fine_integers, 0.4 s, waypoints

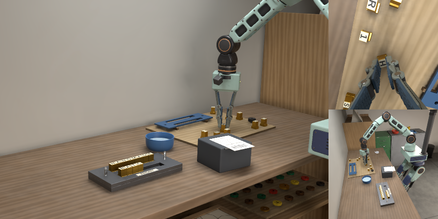R 572 -33 845, 0 0 -100, 80 60 0, 14. Base. Camera -521 1166 1298, 74 -62 -25, -64 -77 2
57151,-3294,84491,14101,28036,42,1401,0,0,0

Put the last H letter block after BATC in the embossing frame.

57053,-2789,88392,14100,28034,37,707,-14,13,0
